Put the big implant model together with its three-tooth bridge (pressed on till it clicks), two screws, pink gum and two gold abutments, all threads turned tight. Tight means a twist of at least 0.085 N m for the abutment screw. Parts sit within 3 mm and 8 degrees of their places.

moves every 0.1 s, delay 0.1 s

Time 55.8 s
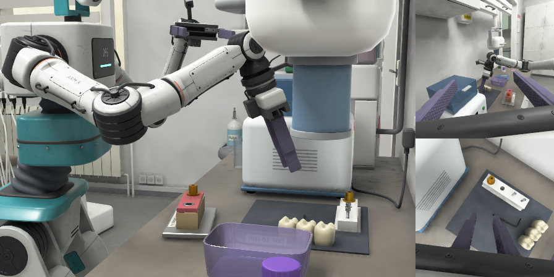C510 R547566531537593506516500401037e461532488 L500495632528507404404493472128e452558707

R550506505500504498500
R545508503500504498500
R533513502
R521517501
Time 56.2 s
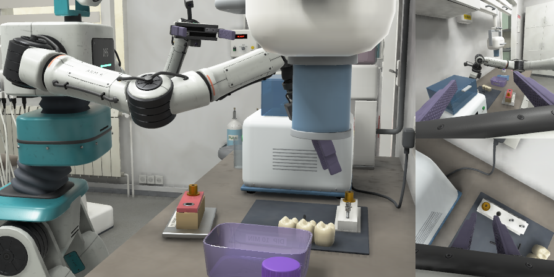C510 R567569534537593505510501401037e473527504 L500495632528507404404493472128e452558707

R511514499
R505508499
R502504500
hold
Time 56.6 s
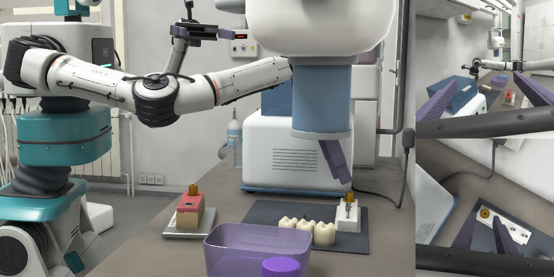C510 R571574534538592504510500401037e476527508 L500495632528507404404493472128e452558707

hold
hold
R502506499
R505513499
R506516500
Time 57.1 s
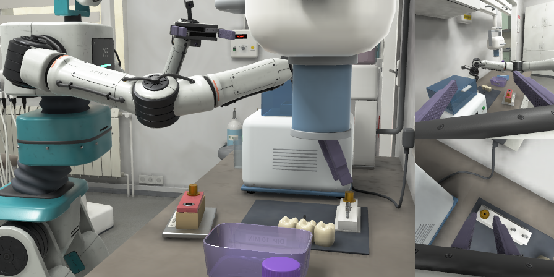C510 R572575534539592504510500401037e476528508 L500495632528507404404493472128e452558707

R506516500
R505513501
R504510501499501500500
R503505500
